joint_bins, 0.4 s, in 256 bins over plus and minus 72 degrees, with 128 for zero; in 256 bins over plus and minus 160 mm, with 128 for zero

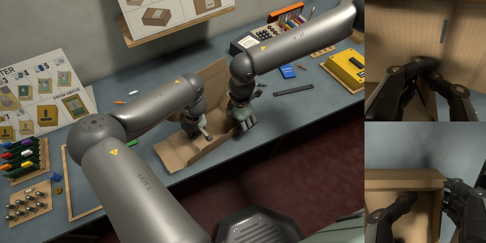R joints 93 8 -119 87 -67 5 -27, 507 -48 39, -2 -8 -100, -96 -27 4, 32, tips 0 -22 142, 23 30 146, 0 28 146, -23 26 146. L joints 86 25 -111 91 -66 -12 77, 554 130 22, 14 3 -99, -20 98 0, 0, tips 0 4 143, 23 6 141, 0 -11 148, -23 0 144. Torso joints 762. Base. Camera 179 243 763, 51 -11 -85, -38 -92 -11

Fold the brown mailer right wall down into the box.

129 130 127 132 130 125 125 99 128 122 129 128 133 129 128 136 129 128 135 129 128 128 128 128 128 128 128 0 128 128 128 128 128 128 128 128 128 128 128 128 128 128 128 128
